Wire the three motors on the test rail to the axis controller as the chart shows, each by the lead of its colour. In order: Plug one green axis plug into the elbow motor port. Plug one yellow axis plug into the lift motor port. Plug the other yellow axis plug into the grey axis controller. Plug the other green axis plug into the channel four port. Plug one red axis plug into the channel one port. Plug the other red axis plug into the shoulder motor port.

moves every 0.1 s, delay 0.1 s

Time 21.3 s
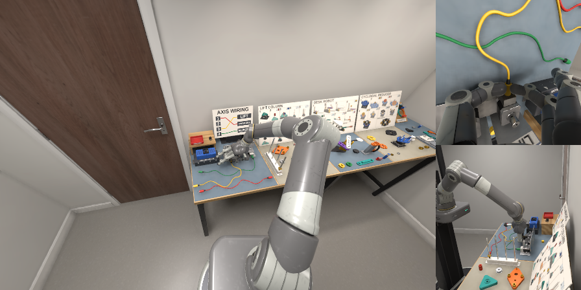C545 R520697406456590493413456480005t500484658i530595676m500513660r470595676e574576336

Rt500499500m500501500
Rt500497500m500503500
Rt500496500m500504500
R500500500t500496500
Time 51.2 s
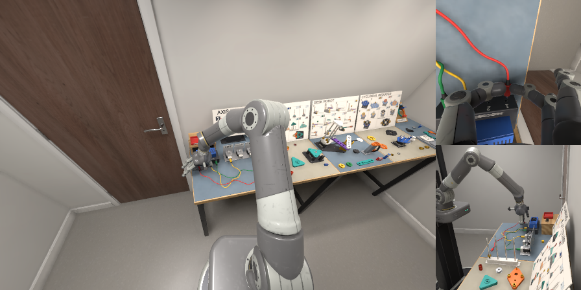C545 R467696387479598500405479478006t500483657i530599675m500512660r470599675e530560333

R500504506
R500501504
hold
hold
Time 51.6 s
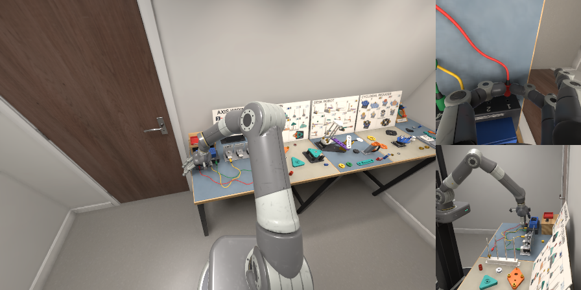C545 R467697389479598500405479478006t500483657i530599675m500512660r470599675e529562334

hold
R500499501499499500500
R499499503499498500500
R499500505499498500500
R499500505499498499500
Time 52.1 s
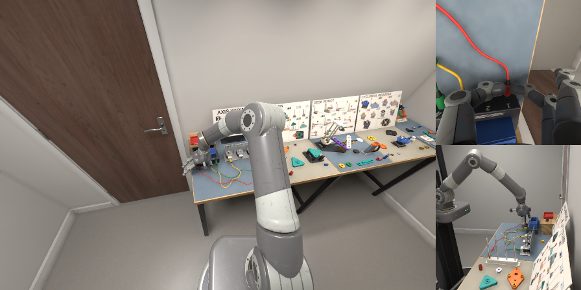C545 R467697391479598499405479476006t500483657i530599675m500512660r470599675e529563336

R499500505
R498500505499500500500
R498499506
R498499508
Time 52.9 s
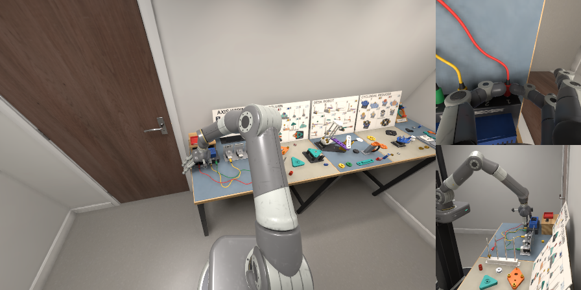C545 R466697394479598497405479476005t500484657i530599675m500512660r470599675e528566338

hold
hold
R499499504t500512493i500499500m500480487
R500500501500500500500t500505497m500491495
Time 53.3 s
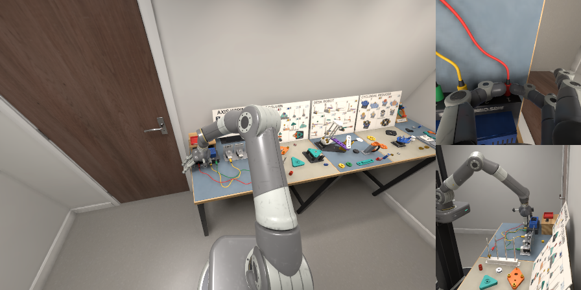C545 R466697394479598497405479476005t500484657i530599675m500512660r470599675e528566338

R500500500t500499500i500501500m500501500
Rt500498500i500501500m500502500
Rt500497500m500503500
R500500500t500496500m500504500
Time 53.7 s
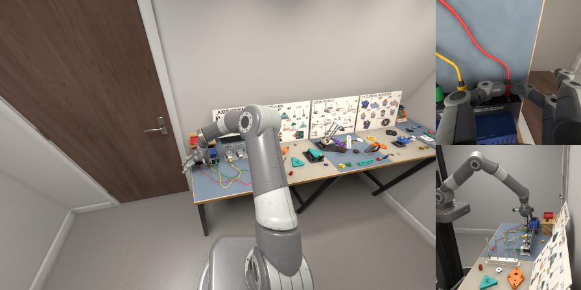C545 R466697394479598497405479476009t500482657i530600675m500514660r470599675e529566338

R500498500
R501494499t500498500i500507496m500503500r500507496
R505489497500502499500i500513492r500514491
R511485493501504498500t500500501i500514491r500519487
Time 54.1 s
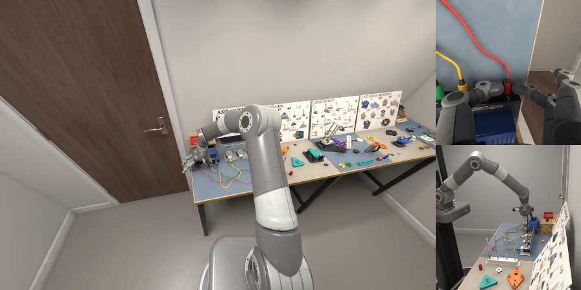C545 R466695394480598497405479476015t500479657i530603673m500517660r470603673e529564336

R522484489501509497500i500513491r500517488
R535486485501515497500i500512491r500512491
R547490482500521498500t500501500i500510492r500507494
R556495480500525499500i500507494
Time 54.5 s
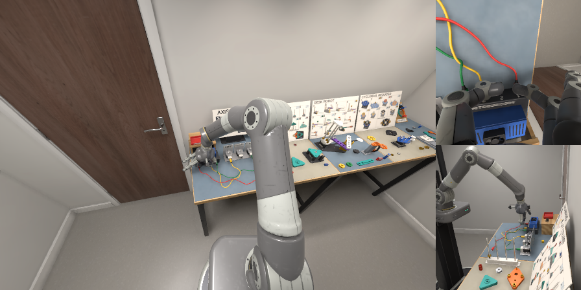C545 R482689388484599503401484499016t500479658i530621660m500518660r470623658e533552326

R559497479500527499500
R560498479500527499500r500503497
R560498481501527499500
R561498484500528499500r500504496
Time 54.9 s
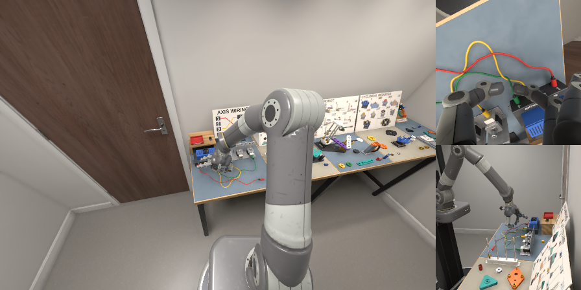C545 R509687379487599511410484539015t500480658i530624657m500518660r470622660e541542314

R562497488500529499500
R563498491500529498500r500504496
R563498493499529498500r500503497
R562497496499530498500
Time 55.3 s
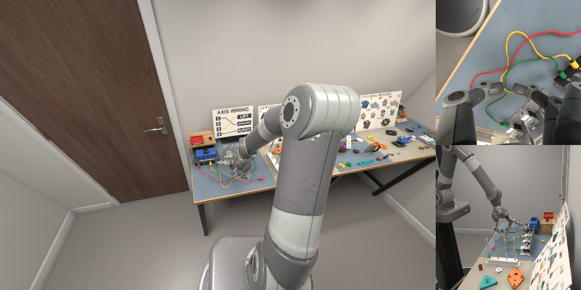C545 R534687375493599515432484572015t500480658i530624657m500518660r470622660e545538307

R561498497500529498500
R556499497500526498500
R545500497500521499500r500503497
R531502499500515499500
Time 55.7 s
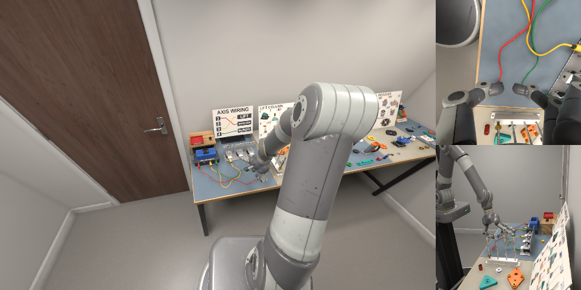C545 R560686374501599516468485594015t500480658i530624657m500518660r470621660e549538306

R517502500499508499500
R507502500r500503497
R502501500500500499500
Rr500503497
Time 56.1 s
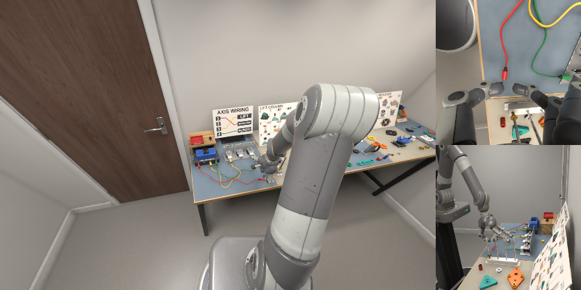C545 R567687374503599515478486597015t500480658i530624657m500518660r470619662e550538307

Rr500503497
Rr500503497
R500502500r500503497
R498507500499502499500r500503497
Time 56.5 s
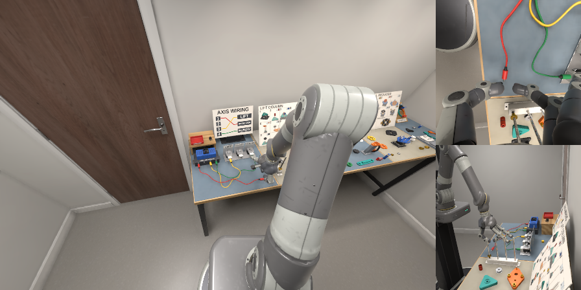C545 R567687374504599515478486597015t500480658i530624657m500518660r470617664e549539307

R496514500497505499500r500504496
R495521501496507499500
R495524500496507500500r500506495
R497520500
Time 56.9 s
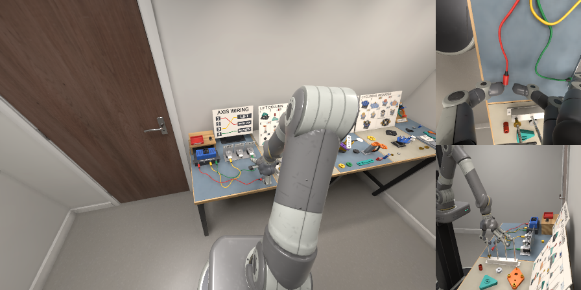C545 R565695373506599509487492599015t500480658i530624657m500518660r470616665e547544315

R499515500
R499509500r500505496
R499505500r500505496
R500502500r500505496
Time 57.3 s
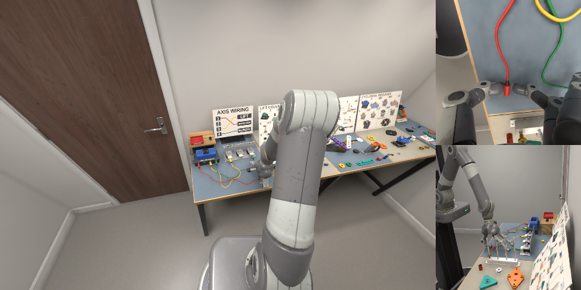C545 R564700374506599509488492599015t500480658i530624657m500518660r470620661e547546319

Rr500504496
Rr500503497
hold
hold
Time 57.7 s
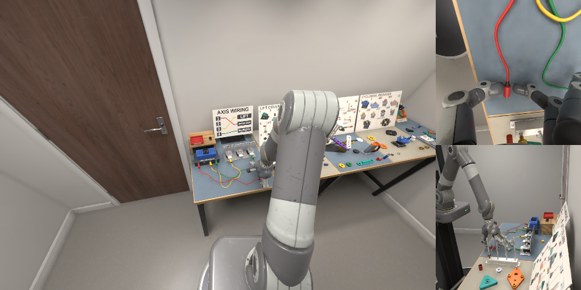C545 R564700374506599509488492599015t500480658i530624657m500518660r470624657e547546319

R501500500
R502500500t500504500m500496500
Rt500505500m500495500
Rt500505500m500495500
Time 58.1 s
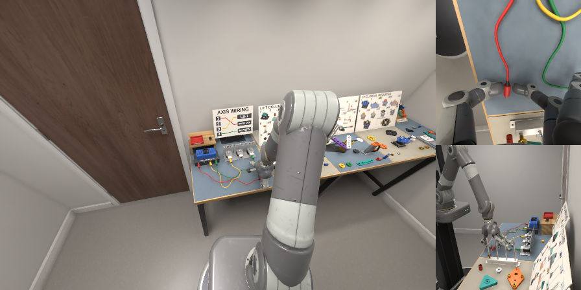C545 R565700374506599509488492599010t500482658i530624657m500515660r470624657e547546319

Rt500501500m500495500
Rt500502498m500495497r500499501
Rt500507495i500497503m500486492r500494505
Rt500513492i500493506m500479486r500493506
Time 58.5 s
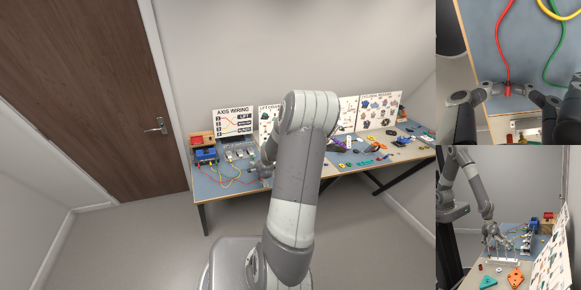C545 R565700374506599509488492599007t500483658i530624657m500513660r470624657e547546319

Rt500514491i500491508m500479485r500492506
Rt500515491i500492506m500478485r500492506
R500497500i500492506r500492506
R500493500i500494505r500492505
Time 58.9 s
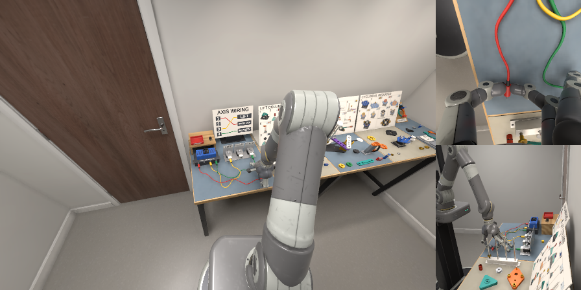C545 R565700374506599509488492599005t500484657i530613667m500513660r470614665e547546319

R499485501503499500500m500477485r500492505
R498478502505495500500i500499500r500492505
R495479506505488501500i500498501r500492505
R492486511505480502500i500495503r500492505
